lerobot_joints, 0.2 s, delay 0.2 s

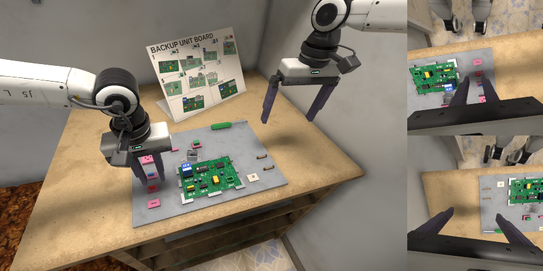R joints 119 40 -123 82 113 -81 34, 529 -280 160, 0 0 -100, 0 100 0, 128. L joints 109 31 -113 112 -80 72 -92, 401 112 84, 0 -1 -100, -20 98 -1, 35. Torso joints 375. Base. Head -4 46. Camera 150 -5 495, 69 -5 -72, -7 -100 0
{"right_j1.pos": 118.8, "right_j2.pos": 40.4, "right_j3.pos": -122.7, "right_j4.pos": 82.1, "right_j5.pos": 113.5, "right_j6.pos": -80.8, "right_j7.pos": 33.5, "right_grip.pos": 100, "left_j1.pos": 108.7, "left_j2.pos": 31.4, "left_j3.pos": -112.9, "left_j4.pos": 112.3, "left_j5.pos": -79.6, "left_j6.pos": 72.0, "left_j7.pos": -92.4, "left_grip.pos": 27, "t1.pos": 374.9, "forward.pos": 0.0, "left.pos": 0.0, "turn_left.pos": 0.0, "pan.pos": -3.9, "tilt.pos": 46.1}

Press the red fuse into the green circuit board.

{"right_j1.pos": 118.8, "right_j2.pos": 40.4, "right_j3.pos": -122.7, "right_j4.pos": 82.2, "right_j5.pos": 113.5, "right_j6.pos": -80.8, "right_j7.pos": 33.7, "right_grip.pos": 100, "left_j1.pos": 107.2, "left_j2.pos": 33.4, "left_j3.pos": -114.4, "left_j4.pos": 112.7, "left_j5.pos": -81.8, "left_j6.pos": 71.2, "left_j7.pos": -93.5, "left_grip.pos": 27, "t1.pos": 375.0, "forward.pos": 0.0, "left.pos": 0.0, "turn_left.pos": 0.0, "pan.pos": -3.9, "tilt.pos": 46.1}
